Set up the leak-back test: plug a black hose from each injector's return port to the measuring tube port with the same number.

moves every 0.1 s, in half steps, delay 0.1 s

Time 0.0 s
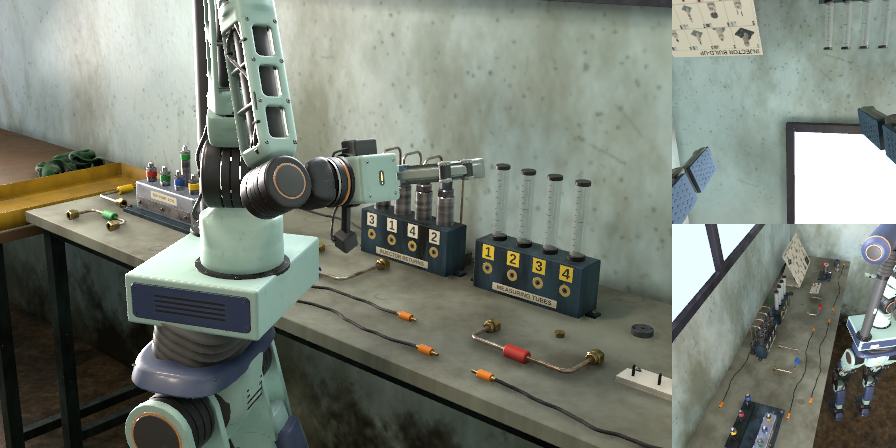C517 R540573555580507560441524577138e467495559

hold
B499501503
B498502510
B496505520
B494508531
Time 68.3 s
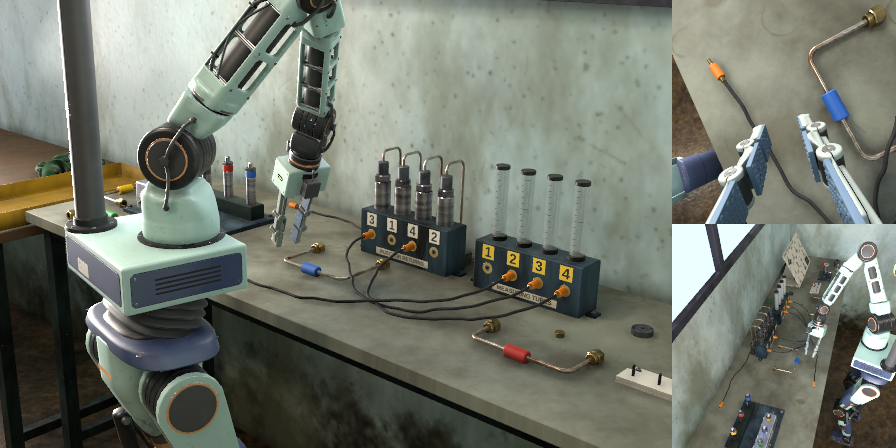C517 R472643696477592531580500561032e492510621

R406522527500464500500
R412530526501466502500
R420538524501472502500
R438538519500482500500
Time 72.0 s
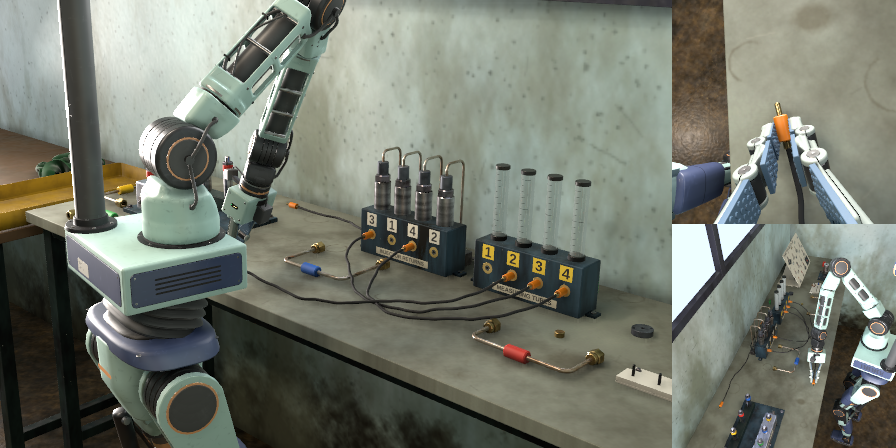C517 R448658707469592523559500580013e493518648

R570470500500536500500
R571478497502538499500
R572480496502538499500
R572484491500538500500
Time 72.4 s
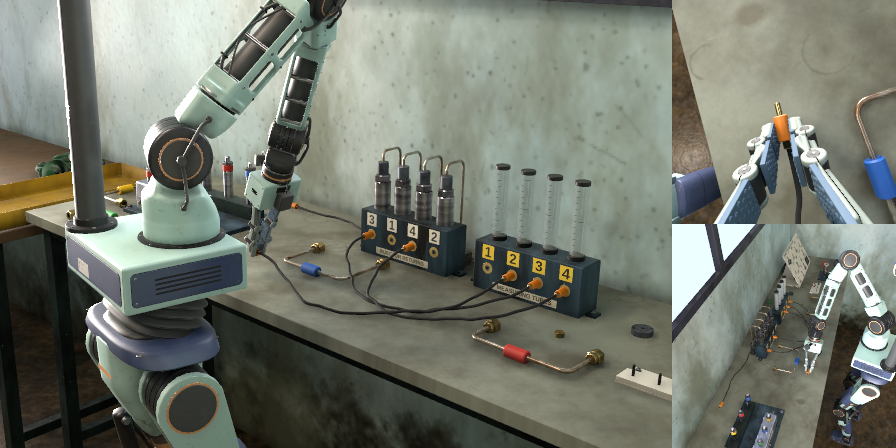C517 R464652707476592531579499562013e493513637

R574486491500538500500
R571490485500538500500
R571494481500538500500
R571498476500538500500
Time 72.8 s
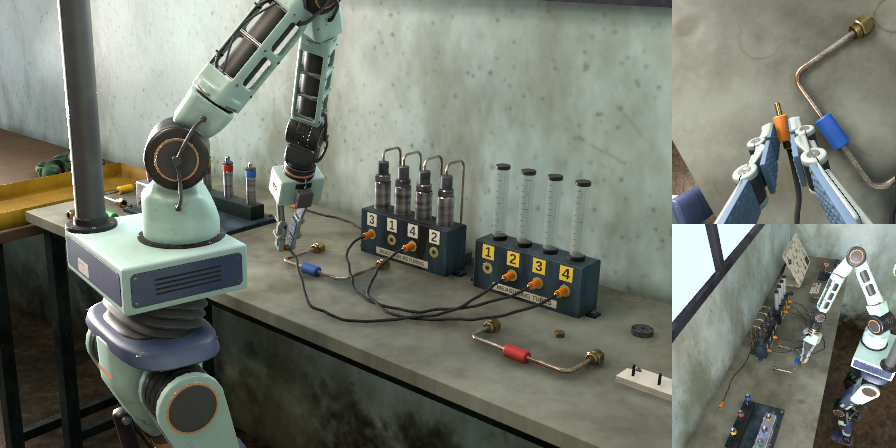C517 R480649704485592537593500537013e491511629

R567500474499538498500
R567502472499538498500
R567504472499538498500
R568506471500538500500
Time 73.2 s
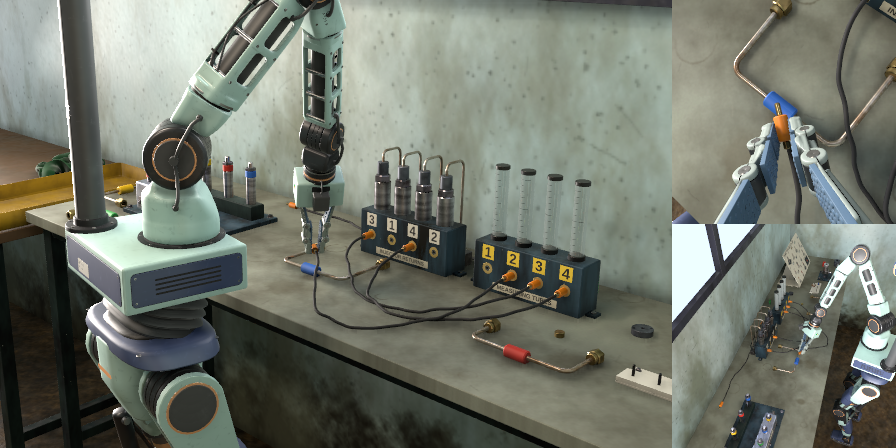C517 R495649698497592539600500509013e489509627

R569506473500540500500
R569506477499538498500
R570506483499538498500
R571506490499538498500
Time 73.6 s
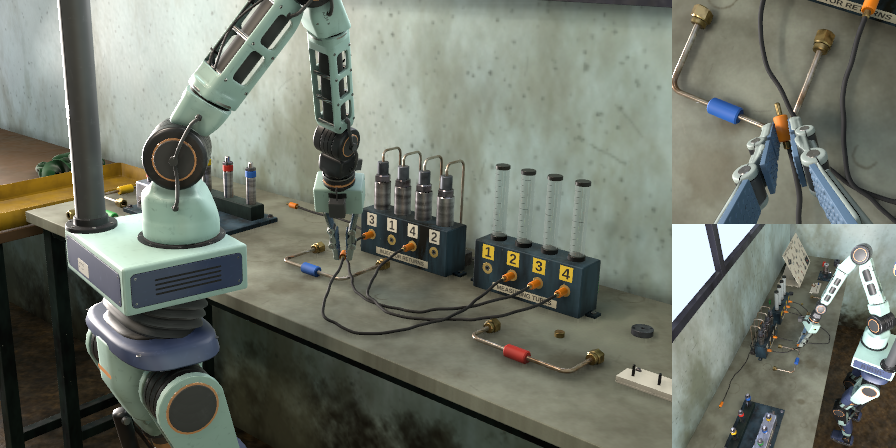C517 R510651692508592539598500480013e489509627

R573506493500540500500
R573504502500540500500
R572504508499538498500
R572504517499538498500
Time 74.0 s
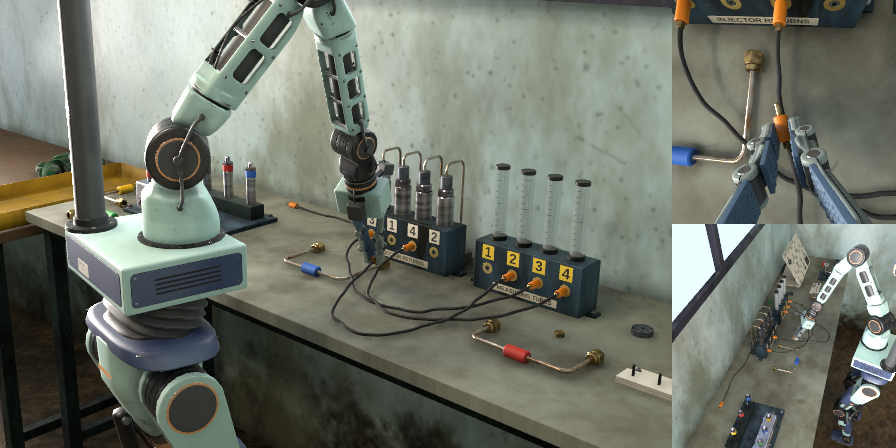C517 R526652692519592535588500452013e489510635

R571504524500536500500
R568504535500528500500
R561504543499518498500
R545504539
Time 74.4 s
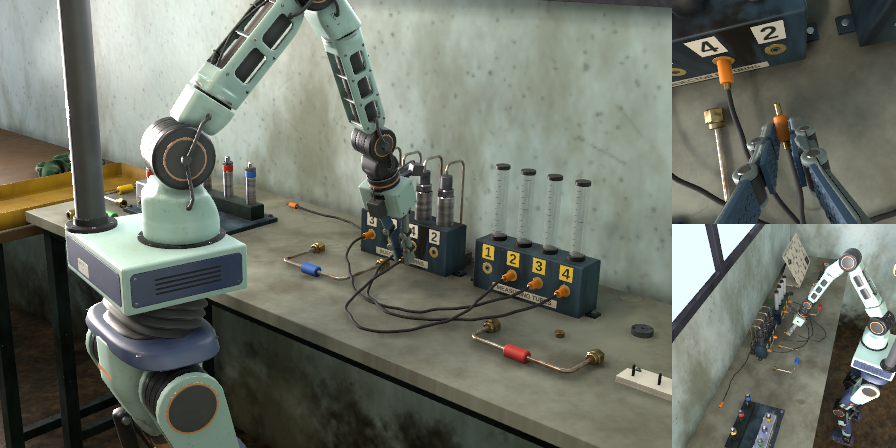C517 R541653698526592529574500433013e489514647

R528500528
R513500511
R504500503502500499500
R500500500
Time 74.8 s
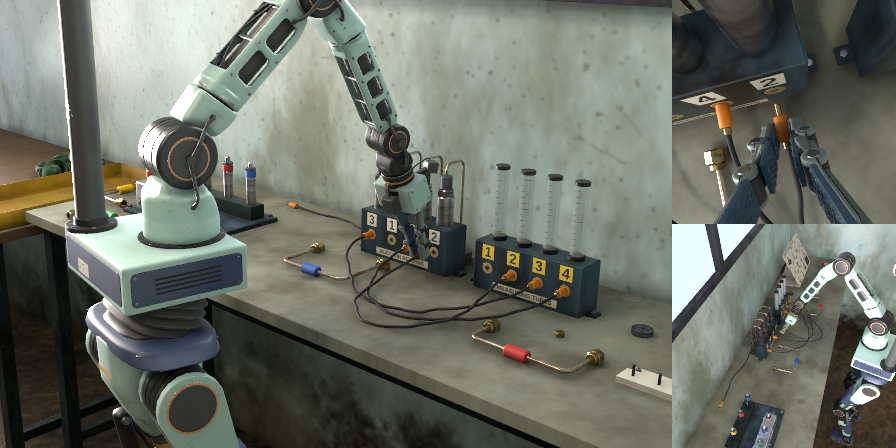C517 R547654703527592528573500431013e490516650

hold
R500500500
R505500506497500504500
R511502512494502505500
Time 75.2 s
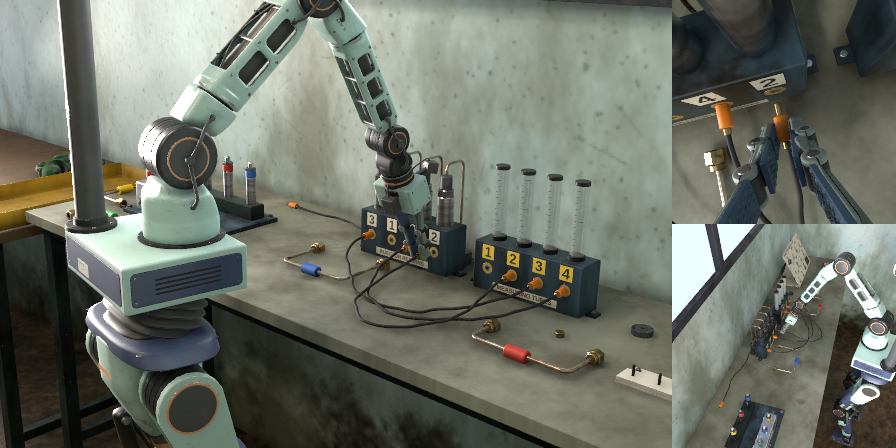C517 R547654703527592529572500431013e491517650

R512502514
R513500511
R515498515502500499500
R519498519504500498500
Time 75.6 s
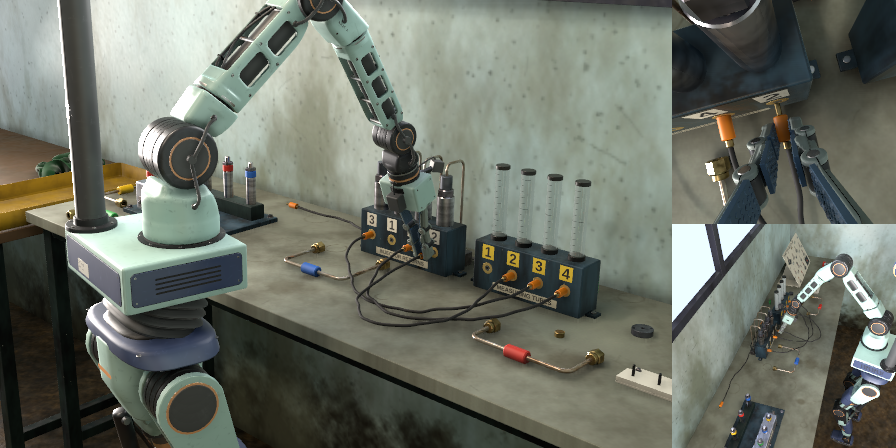C517 R549654705525593526572500430013e491519653

R523494526506498495500
R527490531507498492500
R530490532509500491500
R532488535510500488500
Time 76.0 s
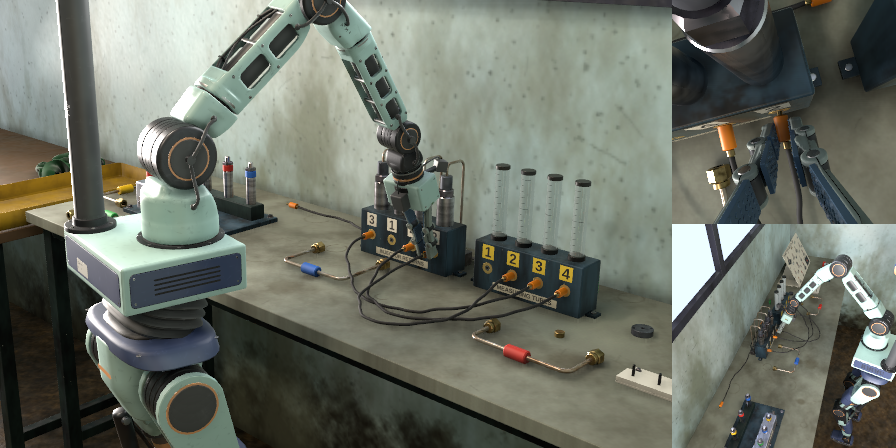C517 R551654707525593526572500431013e492520654

R535488536
R535486536
R532486535511500490500
R527488531
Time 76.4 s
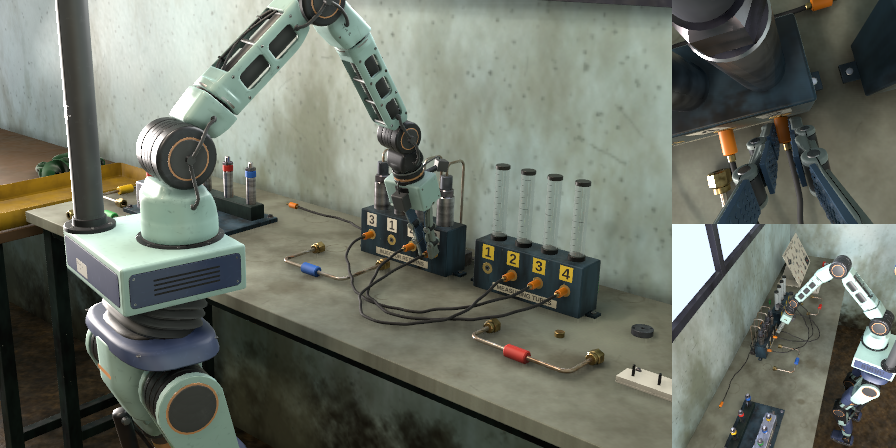C517 R552654708526593526572500431013e492520654

R516492518506500495500
R503496505502498499500
R496498497500498500500
R492498493500500500500
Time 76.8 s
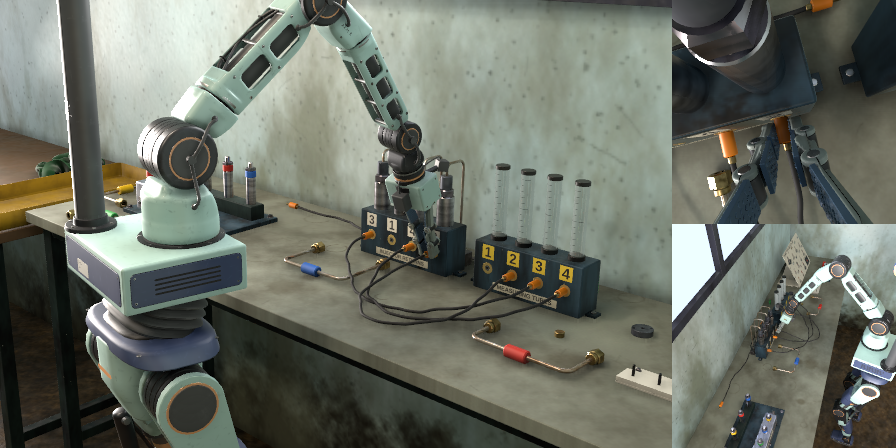C517 R552654708526593527572500431013e492520654

R492498493
hold
hold
R492498493499500503519
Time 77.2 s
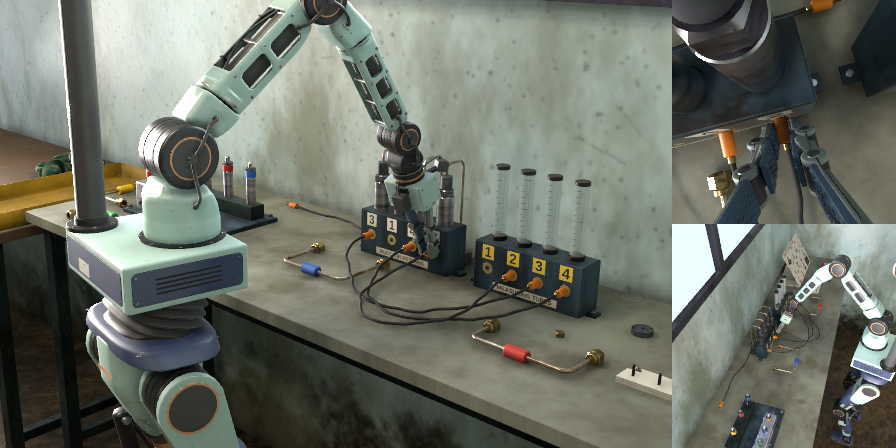C517 R552654708526593527572500430013e492520654

hold
hold
hold
hold
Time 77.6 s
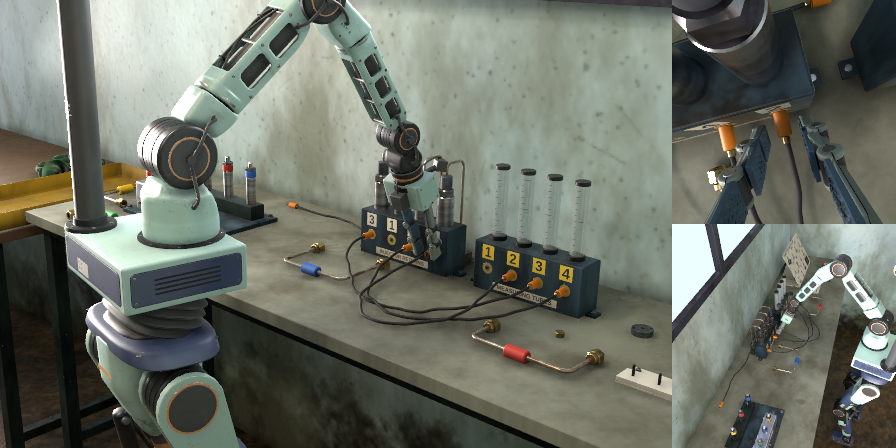C517 R551654707525593527572500430033e492519653

hold
R496494497
R495486494
R489476488
R481466481500498500500
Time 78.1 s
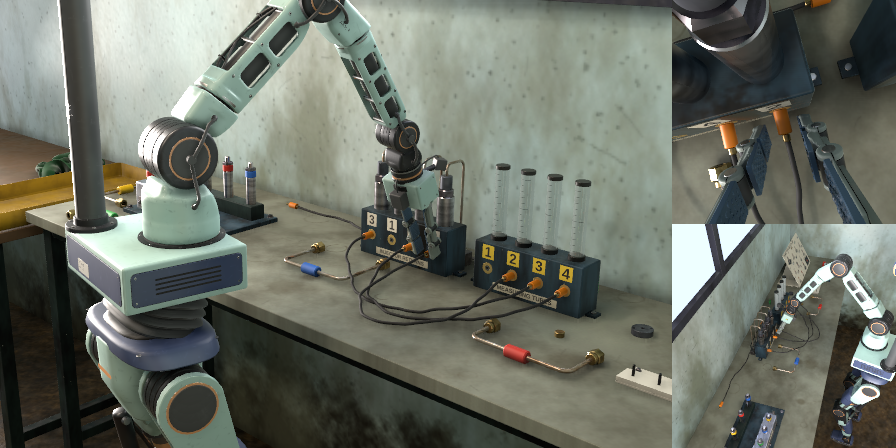C517 R550652706525593527572500430033e490517651

R472458472500492500500
R463456460500482500500
R457456452498474501500
R452458446498468501500
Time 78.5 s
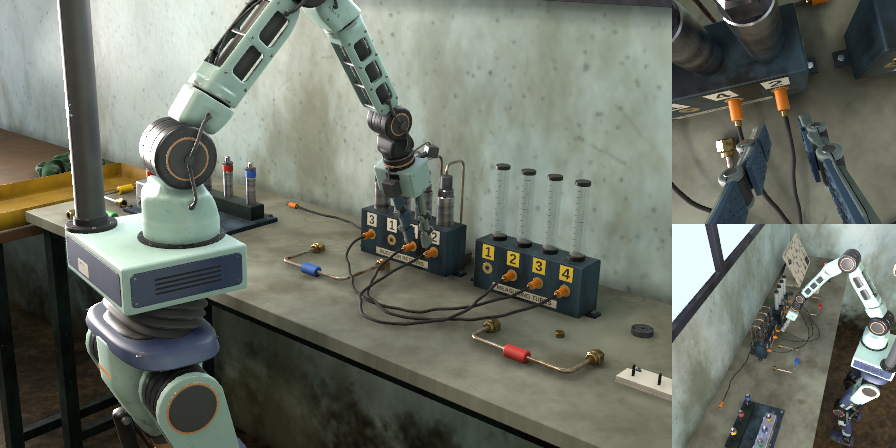C517 R543643699523593529578500437033e485508639

R447462446500468500500
R452470451500472500500
R462480461499478503500
R474488473499486503500
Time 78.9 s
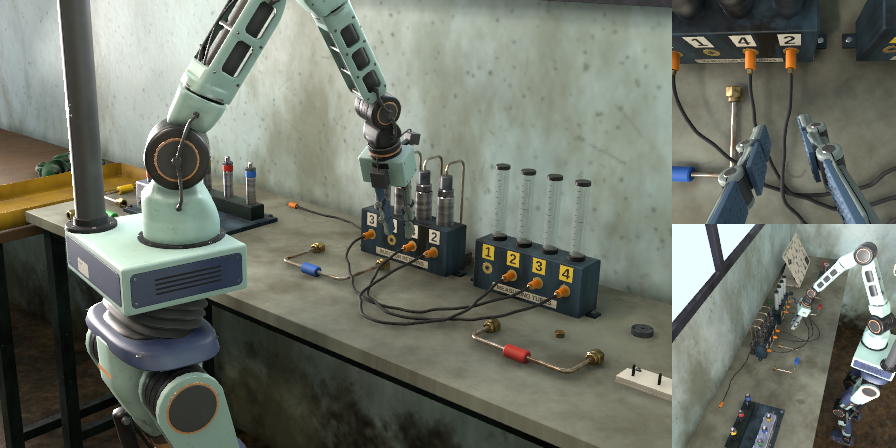C517 R532635688517593533590499456033e479502624

R485494485
hold
hold
hold
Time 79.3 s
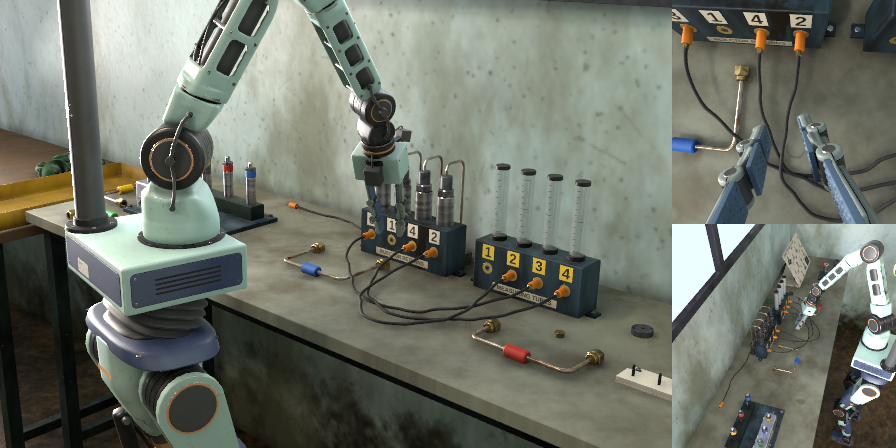C517 R529634685515593533591500459033e478502622

hold
B500501500
B501504500
B501509500
